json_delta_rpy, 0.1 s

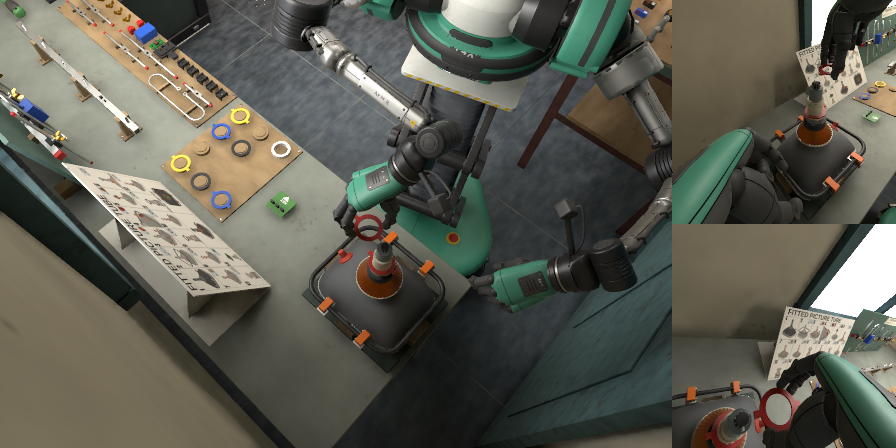R 541 -29 323, 10 6 -99, 54 -84 0, 47, tips 15 14 125, 23 76 126, 6 77 125, -9 40 64, -21 39 58. L 512 198 265, -30 -37 -88, -78 62 1, 21, tips 15 -21 125, 15 -72 125, 6 -43 74, -10 -40 66, -21 -39 60. Base. Camera 932 95 1152, -40 -19 -90, -42 91 0

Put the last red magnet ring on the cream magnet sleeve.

{"right": {"position": {"x": 4.0, "y": 10.3, "z": -1.6}, "grip": 0.45}}
